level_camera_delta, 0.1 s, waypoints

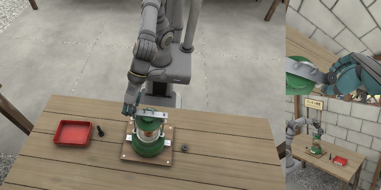R -45 578 371, 0 100 2, -52 2 -86, 33, tips 12 16 104, 18 62 106, 3 62 105. Base. Camera 868, -2 80 60, 100 2 0

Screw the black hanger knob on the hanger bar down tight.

R498498498499409499500t500500500i500500500m500500500 B500500500
